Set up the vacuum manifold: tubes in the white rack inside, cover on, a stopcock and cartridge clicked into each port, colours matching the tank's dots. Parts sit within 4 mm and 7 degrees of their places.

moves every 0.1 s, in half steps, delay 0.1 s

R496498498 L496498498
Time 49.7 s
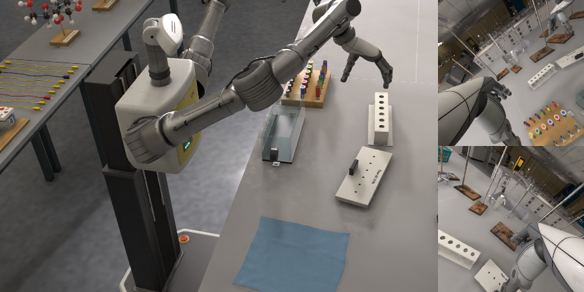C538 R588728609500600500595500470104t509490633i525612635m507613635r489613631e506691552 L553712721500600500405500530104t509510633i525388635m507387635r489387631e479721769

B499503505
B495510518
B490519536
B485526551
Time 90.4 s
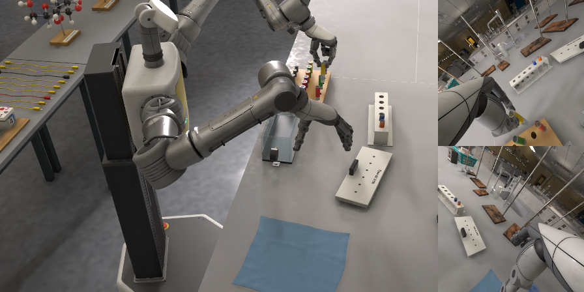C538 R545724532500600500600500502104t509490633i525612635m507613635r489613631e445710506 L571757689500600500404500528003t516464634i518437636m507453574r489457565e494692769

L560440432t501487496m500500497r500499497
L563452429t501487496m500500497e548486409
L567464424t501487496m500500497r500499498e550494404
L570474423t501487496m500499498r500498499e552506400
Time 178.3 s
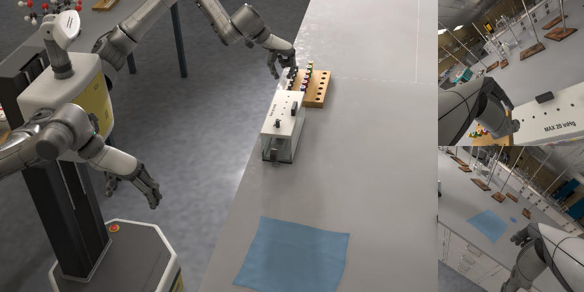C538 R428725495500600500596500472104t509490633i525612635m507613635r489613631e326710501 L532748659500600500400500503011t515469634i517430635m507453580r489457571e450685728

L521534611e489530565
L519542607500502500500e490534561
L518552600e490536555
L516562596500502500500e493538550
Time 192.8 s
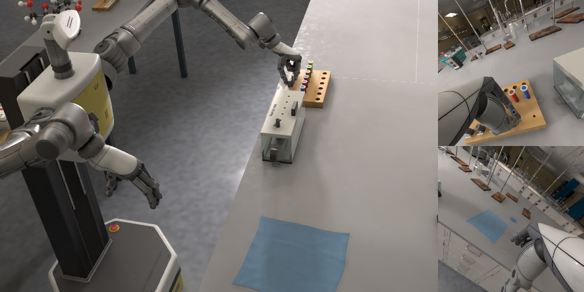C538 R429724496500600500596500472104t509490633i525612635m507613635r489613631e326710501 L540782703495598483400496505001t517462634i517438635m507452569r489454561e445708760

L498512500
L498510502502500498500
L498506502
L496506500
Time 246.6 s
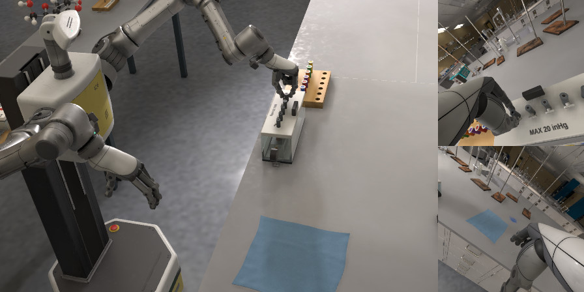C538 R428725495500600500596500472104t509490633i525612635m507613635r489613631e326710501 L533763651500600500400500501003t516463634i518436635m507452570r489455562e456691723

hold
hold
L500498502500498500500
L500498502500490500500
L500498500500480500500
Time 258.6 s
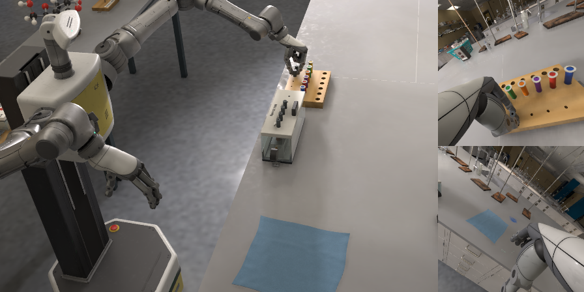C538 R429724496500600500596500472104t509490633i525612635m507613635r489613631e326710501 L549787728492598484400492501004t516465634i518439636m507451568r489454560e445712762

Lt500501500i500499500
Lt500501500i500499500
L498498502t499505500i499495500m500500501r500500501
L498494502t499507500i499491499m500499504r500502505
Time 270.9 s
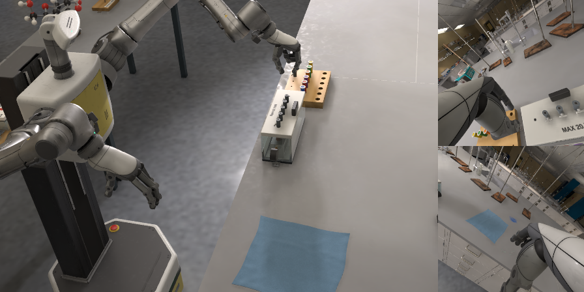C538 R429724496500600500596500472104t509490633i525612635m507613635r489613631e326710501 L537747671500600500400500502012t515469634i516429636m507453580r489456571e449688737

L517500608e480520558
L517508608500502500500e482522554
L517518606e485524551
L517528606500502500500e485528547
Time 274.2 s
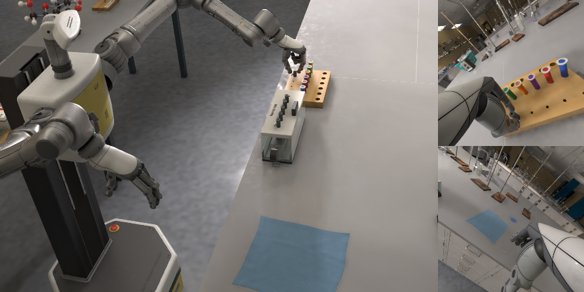C538 R429724496500600500596500472104t509490633i525612635m507613635r489613631e326710501 L548786728500600500400500506006t516467635i517435636m507453580r489456571e443710763

Lt501494500i501506500
Lt501494500
Lt501494498i501507497m500500499
Lt501489496i502513495m500500497r500500497
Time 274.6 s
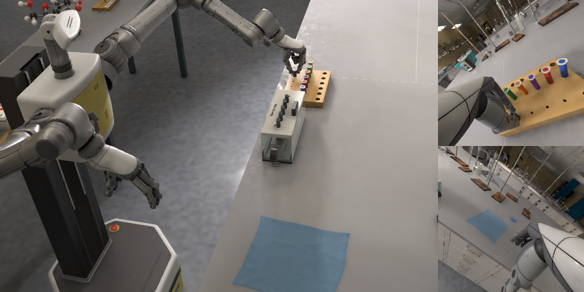C538 R429724496500600500596500472104t509490633i525612635m507613635r489613631e326710501 L548786728500600500400500506002t516464635i517438636m507453580r489456571e443710763

Lt502484494i503518493m500500496
L498496502t502479492i503520492r500500497
L496480500t504468486i506530484m500500497r500500497
L496460498t505463482i508536479m500500497r500500497
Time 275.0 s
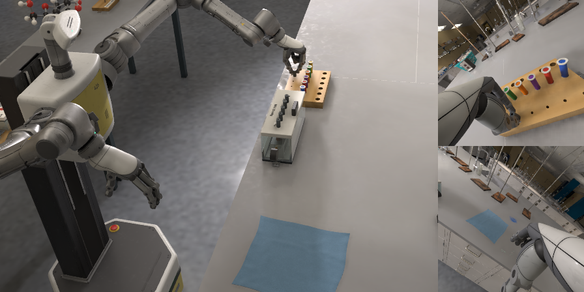C538 R429724496500600500596500472104t509490633i525612635m507613635r489613631e326710501 L548785728500600500400500506000t516462634i517439636m507453576r489456567e443710763

L495432489t504463481i508537478m500500497r500500497
L494412479t505462481i508537479m500500497r500499497e495464485
L492404461t505462481m500500497r500499497
L490404445502498502500t505463482m500500497r500499497
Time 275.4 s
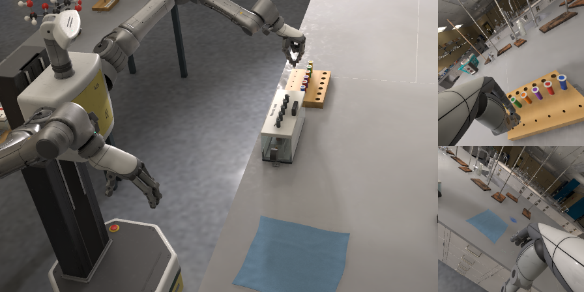C538 R428724496500600500596500472104t509490633i525612635m507613635r489613631e326710501 L547769723501600500400501506000t517462634i517439636m507453573r489456563e441703762

L485412430t504463481m500500497
L484424422500498500500t504463481m500500497r500499498
L483436414t504463482m500499497e515466457
L481442408500498500500t504464482i508538478r500498499e517464450
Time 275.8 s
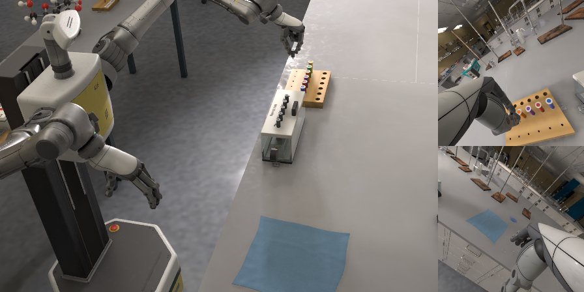C538 R429724496500600500596500472104t509490633i525612635m507613635r489613631e326710501 L544752707500600500400500504000t517462634i517439636m507452569r489454561e442696756

L480452401t504464482e520468446
L481462397500498500500t504464482e522472442
L481474395t504463482e525476436
L479486395500498502500t504464482e525478434
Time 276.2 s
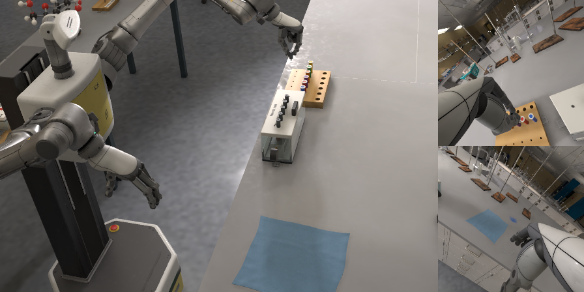C538 R428724496500600500596500472104t509490633i525612635m507613635r489613631e326710501 L541744685500600500400500502000t517462634i517439636m507452568r489453560e446690744

L479504395t504464482e527486432
L481520397500498500500t504464482e529492433
L483542416t504464482e528504443
L487558436t504464482e527514457
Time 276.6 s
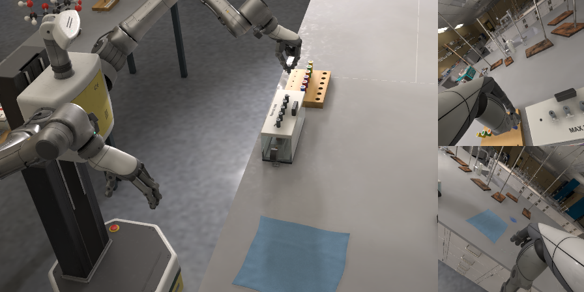C538 R428725495500600500596500472104t509490633i525612635m507613635r489613631e326710501 L537748663500600501400500501000t517462634i517439636m507452568r489453560e451687731

L491560467498500500500t504464482e523520474
L497548490t504464482
L498526502t504464482
Lt504464482
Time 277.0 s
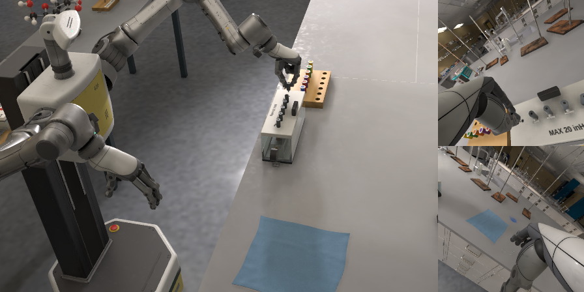C538 R429724496500600500596500472104t509490633i525612635m507613635r489613631e326710501 L536758658500600500400500501000t517462634i517439636m507452568r489453560e454691728

Lt504464482
Lt504464482
Lt504464482
Lt504464482
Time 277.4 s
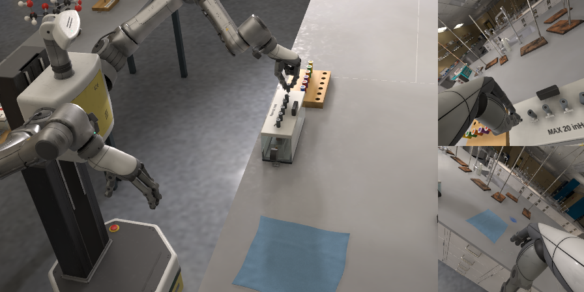C538 R428725495500600500596500472104t509490633i525612635m507613635r489613631e326710501 L536758658500600500400500501000t517462634i517439636m507452568r489453560e454691728

Lt504464482
Lt504464482
Lt504464482
Lt503464482
L500498504t503464482
Lt503464482
Lt503464482
Lt503464482
Lt503464482
Lt503464482
L500502504t503464482
L500508504t503464482
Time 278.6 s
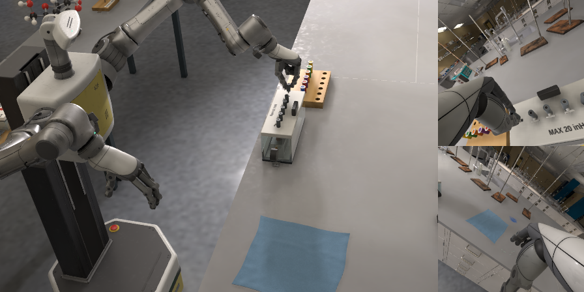C538 R428725495500600500596500472104t509490633i525612635m507613635r489613631e326710501 L536758659500600500400500501000t517462634i517439636m507452568r489453560e454691728

L500512504t503464482i508538477
L500512502t503464482
L500512502t503464482
L498510504t503464482
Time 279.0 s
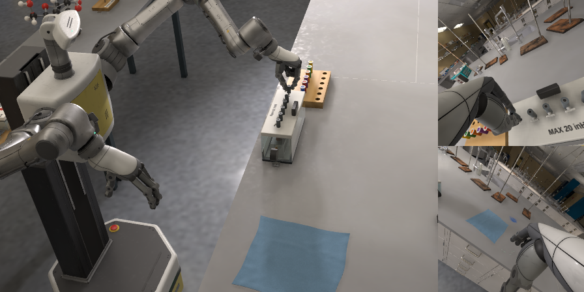C538 R429724496500600500596500472104t509490633i525612635m507613635r489613631e326710501 L536761659500600500400500501000t517462634i517439635m507452568r489453560e455692728

L496510504t503464482
L496510504t503464482i508538478
L496510504t503464482
Lt503464483
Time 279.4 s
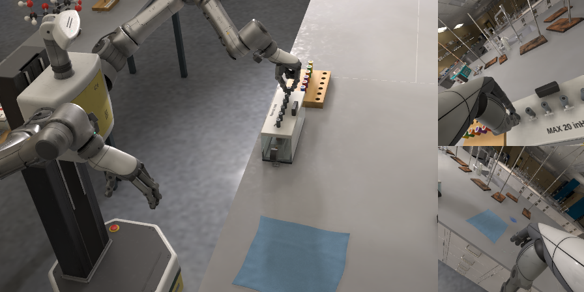C538 R428724495500600500596500472104t509490633i525612635m507613635r489613631e326710501 L536762659500600500400500501000t517462634i517439636m507452568r489453560e455693729

Lt503464483
Lt503464483
Lt503464483
Lt503464483
Lt503464483
L498512502t503464483
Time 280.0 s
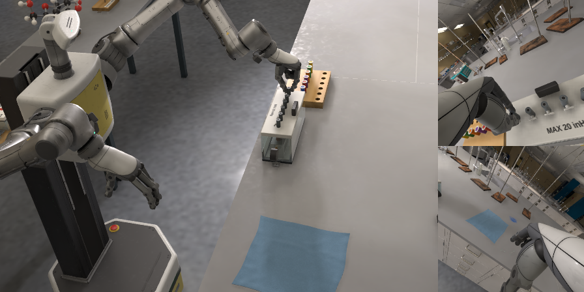C538 R428725495500600500596500472104t509490633i525612635m507613635r489613631e326710501 L536762659500600500400500501000t517462634i517439636m507452568r489453560e455693729

L498518502t503464483
L498522504t503464483
L498524504t503464483
L497524506t503464483
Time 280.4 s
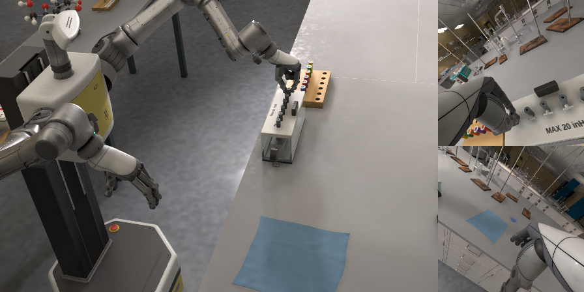C538 R428724495500600500596500472104t509490633i525612635m507613635r489613631e326710501 L536763658501600500400501501000t517462634i517439635m507452568r489453560e456693729

L497524506500498502500t505463482i508537479
L498514504t505463481
L496506504t505463482
L498504502t505463482
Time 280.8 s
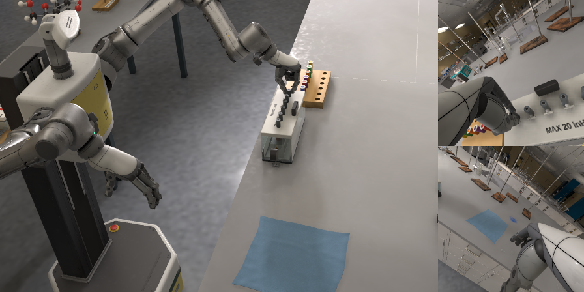C538 R428725496500600500596500472104t509490633i525612635m507613635r489613631e326710501 L536764659500600500400500500000t517461634i517439636m507452568r489453560e456694729

Lt505463482
L496504504t505463482
Lt505463481
Lt505463481
L498504502t505463481
Lt505463482
Lt502480493i504520492
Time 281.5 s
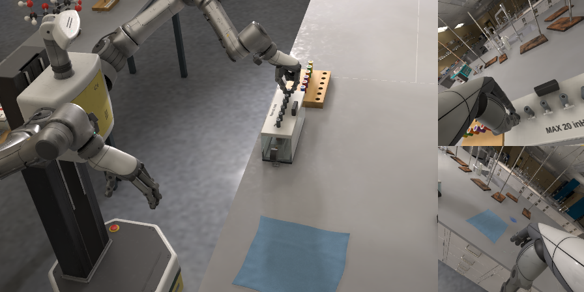C538 R428724496500600500596500472104t509490633i525612635m507613635r489613631e326710501 L536764659500600500400500500000t517462634i517439636m507452568r489453560e456694729

L498502502t500499500i500501500
L498500502t500501500i499500500
Li497500500
Lt500500499i499500499
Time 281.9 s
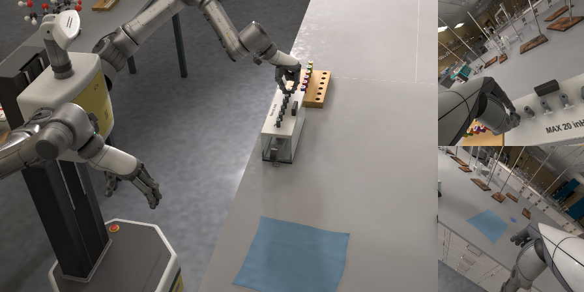C538 R429725495500600500596500472104t509490633i525612635m507613635r489613631e326710501 L536764659500600500400500500004t516464634i517437636m507452568r489453560e456694729

Lt500500499i500500499
Lt499504500i499495499m500500501
Lt499508500i499491499m500502504r500502505
L498488504t498511500i499488499m500501508r500501505
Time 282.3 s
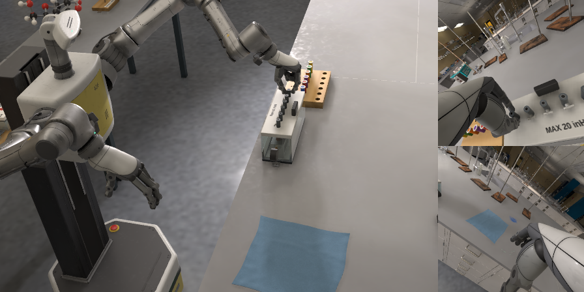C538 R428724495500600500596500472104t509490633i525612635m507613635r489613631e326710501 L536764659500600500400500500007t516466634i517435635m507452569r489453560e456694729

L498468504t499506500i499493500m500500505r500501506e493484491
L501444510t500502500m500500503r500501506
L506422521500502500500m500500502
L516420544500506500500i500501500r500502504
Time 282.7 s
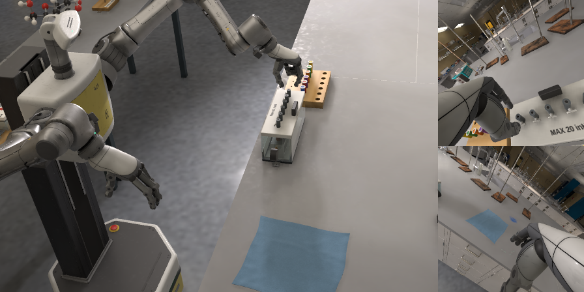C538 R428725495500600500596500472104t509490633i525612635m507613635r489613631e326710501 L536756660500600500400500500018t515473634i516425635m507453575r489455568e454691729

L525434571500508500500m500500502
L533454592500512500500m500500502e486504541
L538478602500514500500m500500502e489514543
L539498605500516500500m500500502e493524544
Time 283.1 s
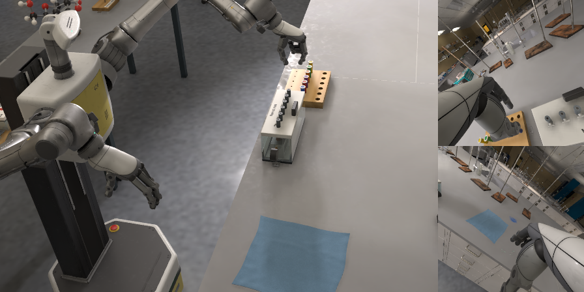C538 R428724496500600500596500472104t509490633i525612635m507613635r489613631e326710501 L543744678500600500400500509018t515473634i516425635m507453577r489457571e449690739

L540516603500516500500m500500502e498532540
L538530598500516498500m500500502e502536536
L534544594500514498500e505540533
L531558588500512500500e507542525
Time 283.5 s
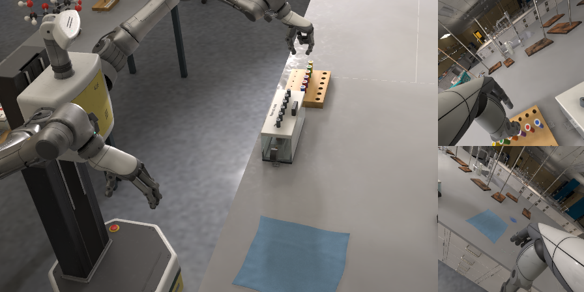C538 R429724496500600500596500472104t509490633i525612635m507613635r489613631e326710501 L552750698500600500402500521018t515473634i516425635m507454579r489457571e449697747

L528570579500510500500e512544519
L523582565500508498500e514546516
L519592552500506498500e515546512
L512594537e515544506
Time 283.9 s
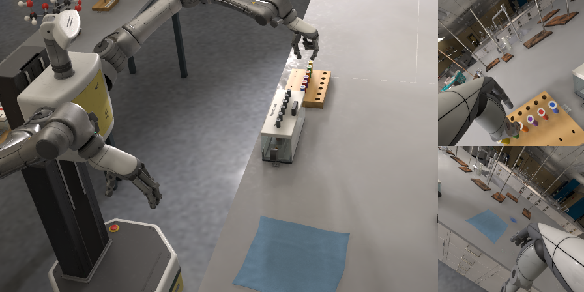C538 R429724496500600500596500472104t509490633i525612635m507613635r489613631e326710501 L558767713500600500404500527017t515473634i516425635m507454580r489457571e451706752

L506590521500502500500e516538500
L499576508e514530497
L498552502
L496528500
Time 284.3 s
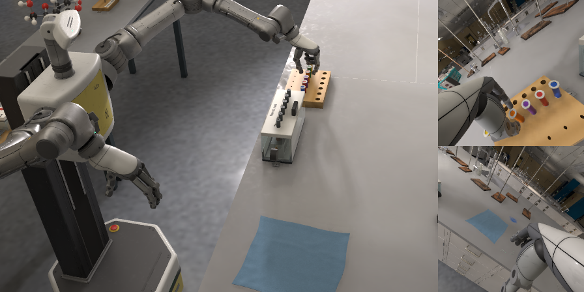C538 R429724496500600500596500472104t509490633i525612635m507613635r489613631e326710501 L559783715499600500404499528017t515473634i516425635m507454580r489457571e453712752

L498510500
hold
hold
hold
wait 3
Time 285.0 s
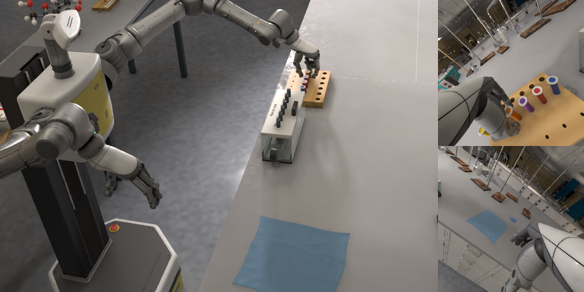C538 R429724496500600500596500472104t509490633i525612635m507613635r489613631e326710501 L559785715500600500404500528017t515473634i516425635m507454580r489457571e453713752

L496498500
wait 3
Lt500498500i500503500
L496500500t500496500i500504500
Li500504500
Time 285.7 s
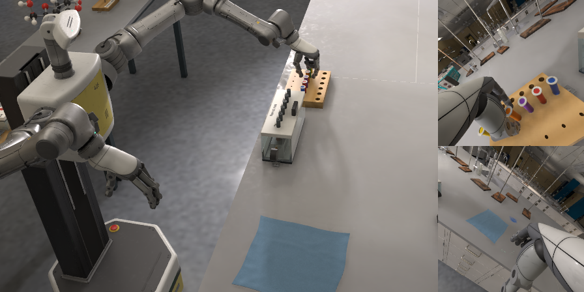C538 R429724496500600500596500472104t509490633i525612635m507613635r489613631e326710501 L558785715500600500404500528016t515472634i516427635m507454580r489457571e453713752

Lt500497500i500505500
Lt500497500i500505500
Li500505500
Lt501497500i501505500
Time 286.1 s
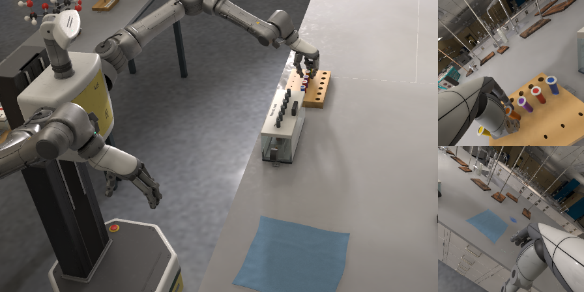C538 R429724496500600500596500472104t509490633i525612635m507613635r489613631e326710501 L558785715500600500404500528008t516468634i516433635m507454580r489457571e453713752

Lt501497500i501505500
Li501505500
Lt500497500i500505500
L498496502t500496499i500505498
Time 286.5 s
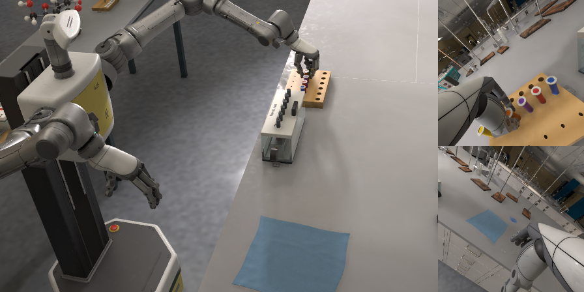C538 R429724496500600500596500472104t509490633i525612635m507613635r489613631e326710501 L558785715500600500404500528005t516466634i517437636m507454580r489457571e453713752

L498482502t501487496i502513495m500499498r500499498
L498460500t502477492i504522490m500500496r500500497
L496430498t503472489i505526487r500500497
L493406493t502473489i505527487m500500497r500500497e491468491
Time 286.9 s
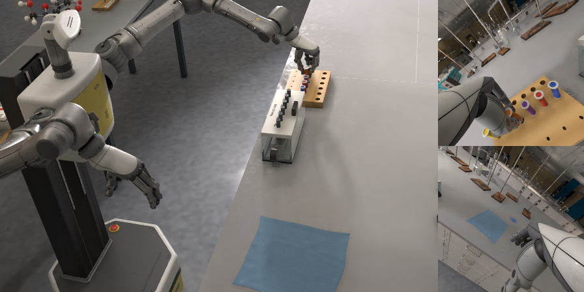C538 R429724496500600500596500472104t509490633i525612635m507613635r489613631e326710501 L558777715500600500404500528002t516464634i517439635m507453577r489457569e452711753

L488394477t503471488i506528486m500500497r500500497e492460485
L482398458t503471488i505529486m500500497r500500497e492460481
L476408439t503469486i505531484m500500497r500499497e497460476
L471418427t503468486i506531484m500500497r500499497e497462472
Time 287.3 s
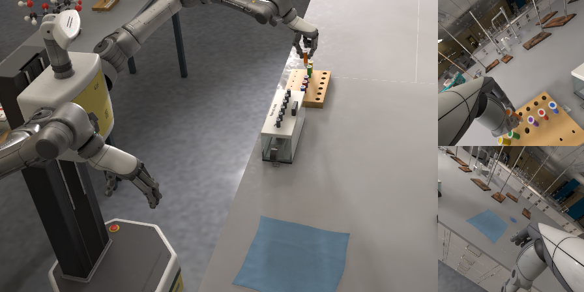C538 R428724496500600500596500472104t509490633i525612635m507613635r489613631e326710501 L555756706500600500404500528001t516463633i518439635m507453573r489456565e449702750

L468428418t504466485i507534482m500500497r500499497e499464468
L465438410t504465483i506536480m500500497r500499497e502466464
L466446406t504465483m500499497e504468460
L464452404t504464483r500499498e505470456
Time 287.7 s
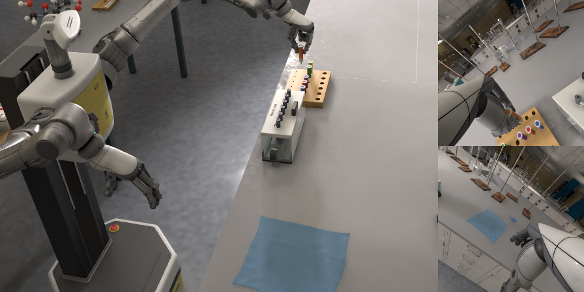C538 R429724496500600500596500472104t509490633i525612635m507613635r489613631e326710501 L549744690500600500404500528001t516463633i518439635m507453570r489455562e449696745

L462460402t504465483r500499499e505470452
L462466400t504465483m500499499e507472448
L462470398t504465483r500499500e510476443
L462474398t504465483e508478441
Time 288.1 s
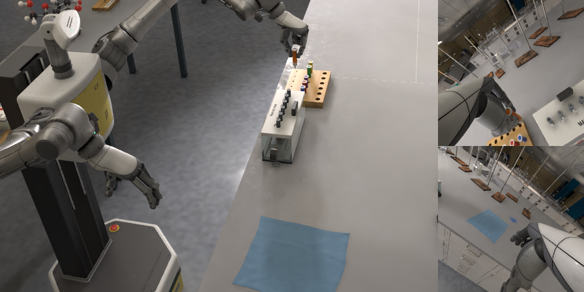C538 R428724496500600500596500472104t509490633i525612635m507613635r489613631e326710501 L541735666500600500404500528002t516463633i518439635m507451568r489454560e450687733

L460482397t504465483e509478437
L461486395t504465483e507480434
L461492395t504465483e507484430
L460498397t504465483e507488428
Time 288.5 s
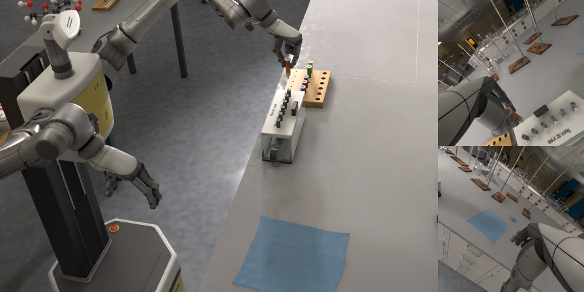C538 R428725495500600500596500472104t509490633i525612635m507613635r489613631e326710501 L533732643500600500404500528002t516463633i518439635m507451568r489453560e451683720

L460510397t504465483e510494427
L462522402t504465483e510500427
L467538412t504465483e511508433
L473552429t504465483e514514445
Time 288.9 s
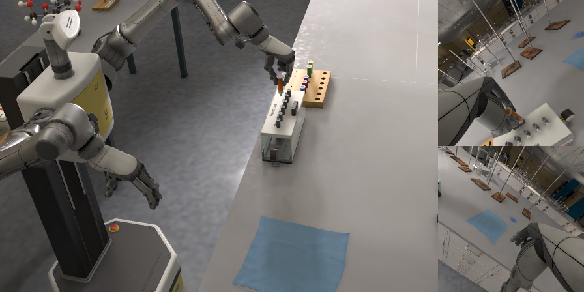C538 R428725495500600500596500472104t509490633i525612635m507613635r489613631e326710501 L525737621500600501404500528002t516463633i518439635m507451568r489453560e452682705

L482556458t504465483e514518465
L492546485t504465483
L496526500t504465483
Lt504465483
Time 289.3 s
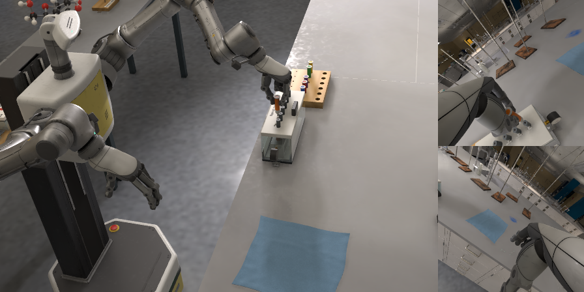C538 R429725496500600500596500472104t509490633i525612635m507613635r489613631e326710501 L523747615500600500404500528002t516463633i518439635m507451568r489453560e454684701

Lt504465483
Lt504465483
Lt504465483
Lt504465483
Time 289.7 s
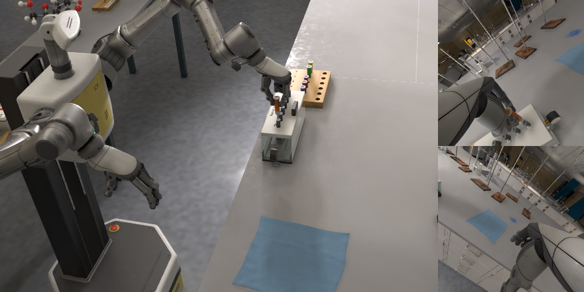C538 R428725495500600500596500472104t509490633i525612635m507613635r489613631e326710501 L523747615500600500404500528002t516463633i518439635m507451568r489453560e455684701

Lt504465483
Lt504465483
Lt504465483
Lt504465483
L498498504t504465483i507536479
L499498506t504465483
Lt504465483
